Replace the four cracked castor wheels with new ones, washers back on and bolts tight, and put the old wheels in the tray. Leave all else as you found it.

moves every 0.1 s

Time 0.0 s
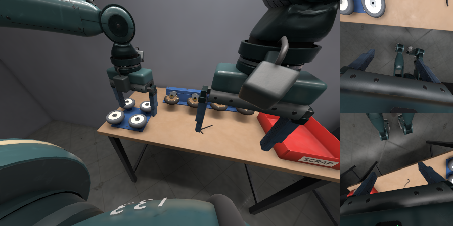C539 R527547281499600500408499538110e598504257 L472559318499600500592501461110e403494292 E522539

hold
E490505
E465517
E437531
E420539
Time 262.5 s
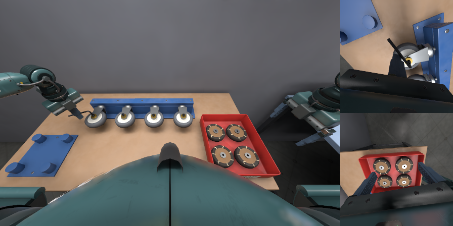C550 R603590299500600500515500401109e633538229 L392606329500600500556500583000e368536258 E500550

L494500545
L515499542
L532499533
L542500515
L546501496
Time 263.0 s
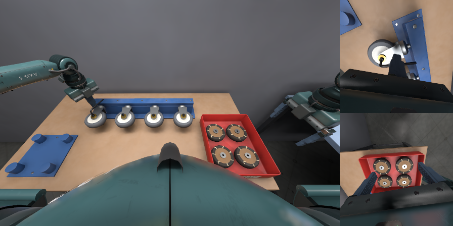C550 R603590299500600500515500401109e632537229 L406606344500600499556501583000e377536276 E500550

L538500476e497496495
L525500463e489496483
L505500456e482498470
L487501455
L470501464
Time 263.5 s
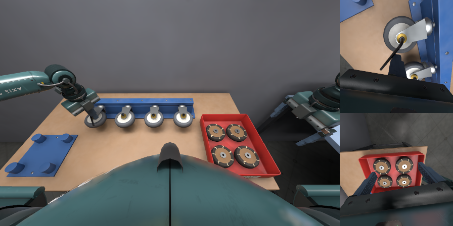C550 R603589299500600500515500401109e633538229 L410606324500600500556500583000e371535265 E500550

L458501475
L454500493
L455500508
L462500522
L472500529
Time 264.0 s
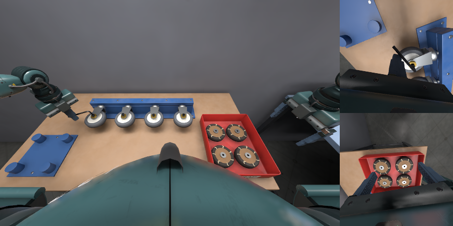C550 R603589299500600500515500401109e633538229 L388606326500600499556500583000e366536255 E500550

L485500530
L494500529
L499500527
L501500525e510497520
L502500522502499501500e508496515
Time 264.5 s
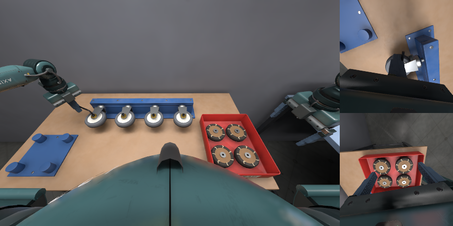C550 R603589299500600501515501401109e632538230 L387607338500600498557502582000e371536267 E500550

L503499519
L502499514
hold
hold
L496497495
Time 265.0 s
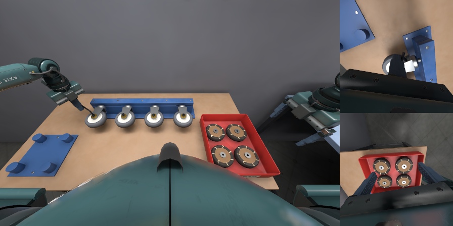C550 R603590299500600500515501401109e632538230 L388607340500600498556502583000e373536270 E500550

L496492482
L510482477
L525474482500499499522
L536481495498493496500
L537493505496488494500
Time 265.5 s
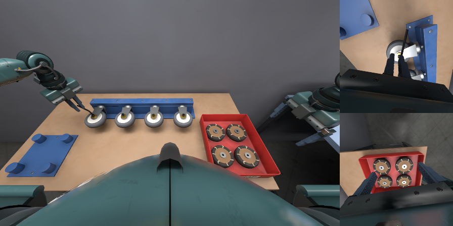C550 R603590299500600500515500401109e632538229 L398598333503600499550499586016e369534263 E500550

L524500506497491496500
hold
hold
hold
L500500500
